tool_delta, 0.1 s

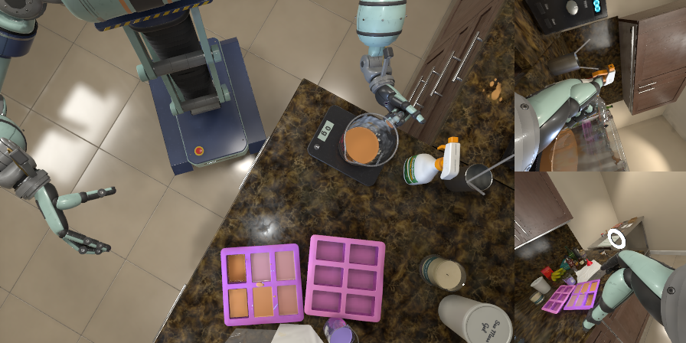R -307 723 -24, 87 49 -5, -4 -4 -100, 96, tips 15 -12 123, 21 106 124, 4 106 125, -13 107 122. L 345 862 196, -44 -34 -83, -87 -7 49, 0, tips 54 -100 78, 22 -41 59, 6 -43 52, -12 -43 50. Camera 1921, 1 99 10, 100 -1 0

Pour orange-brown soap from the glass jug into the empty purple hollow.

R500500499500500500500 L498497496500506497500t500500500i500499498m500499500r500499499
